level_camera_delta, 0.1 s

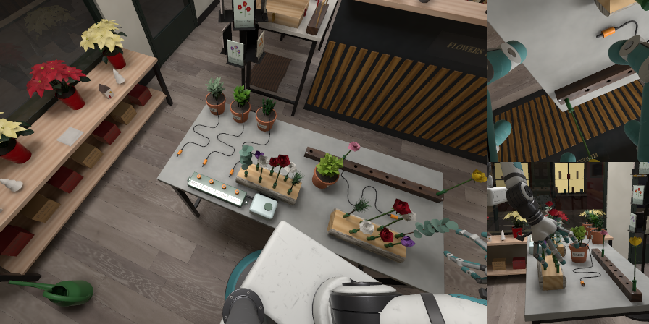R 766 788 82, 6 84 54, 9 -55 83, 123, tips 0 -69 147, 66 -22 147, 41 56 147, -41 56 147, -66 -22 147. Base. Camera 994, 0 88 47, 100 0 0

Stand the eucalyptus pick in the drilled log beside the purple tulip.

done
